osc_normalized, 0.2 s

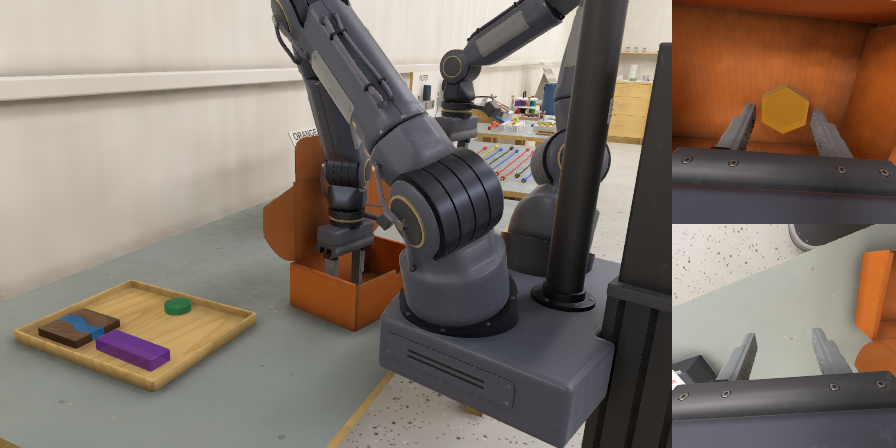R 342 -290 211, 0 0 -100, 1 100 0, 60. L 363 35 35, 0 0 -100, -1 100 0, 60. Base. Camera -296 805 462, 64 -72 -29, -74 -67 2

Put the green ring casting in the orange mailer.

[0.000, 0.000, 0.000, 0.000, 0.000, 0.000, -0.09, -0.004, 0.017, 0.294, -0.003, -0.002, 0.014, -0.09, 0.000, 0.000, 0.000]
